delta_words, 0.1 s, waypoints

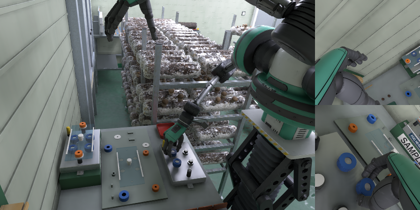R 115 666 757, 1 100 -1, -81 0 -59, 34, tips 15 20 124, 24 69 125, 6 70 125, -10 43 56, -22 42 50. L -58 115 578, 0 100 0, 98 0 22, 96, tips 15 12 123, 21 -106 124, 4 -106 125, -13 -107 122, -28 -104 102. Base. Camera 720, 3 48 87, 100 -6 0

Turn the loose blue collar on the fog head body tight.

R away 2 ccw 18 open 10t500495500i500507500m500506500r500499502l500499501 L down 1 near 1 tipaway 0 B501500500
